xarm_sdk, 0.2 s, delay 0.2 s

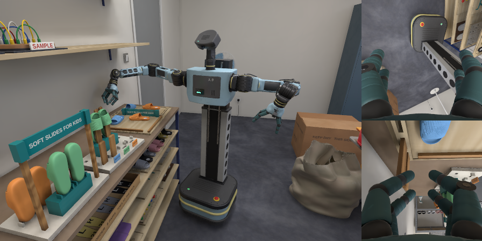R 393 -624 167, 59 19 -78, -29 96 1, 21, tips 18 -18 131, 19 18 131, -19 18 131, -19 -19 131. L 242 413 138, -13 -37 -92, 6 -93 36, 112, tips 19 66 131, 19 -66 131, -19 -66 131, -19 66 131. Base. Camera 1410 537 594, -81 -46 -37, -49 87 -2
right.set_servo_cartesian([392.8, -623.8, 166.5, 179.3, 38.6, -163.7])
right.set_gripper_position(157)
right.move_thumb(18.2, -18.5, 130.7)
right.move_index(18.6, 18.4, 130.8)
right.move_middle(-18.6, 18.4, 131.3)
right.move_ring(-18.6, -18.5, 131.3)
left.set_servo_cartesian([241.5, 412.6, 138.2, 158.6, 8.5, 0.6])
left.set_gripper_position(850)
left.move_thumb(18.6, 66.1, 131.0)
left.move_index(18.6, -66.1, 131.0)
left.move_middle(-18.6, -66.1, 131.0)
left.move_ring(-18.6, 66.1, 131.0)
base.move(0.0, 0.0, 0.0)

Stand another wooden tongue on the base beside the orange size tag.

right.set_servo_cartesian([411.8, -669.7, 120.8, 180.4, 38.0, -162.9])
right.set_gripper_position(155)
right.move_middle(-18.6, 18.4, 131.2)
right.move_ring(-18.6, -17.9, 131.2)
left.set_servo_cartesian([242.2, 412.1, 138.1, 158.7, 8.6, 0.6])
base.move(0.1, 0.1, 0.0)
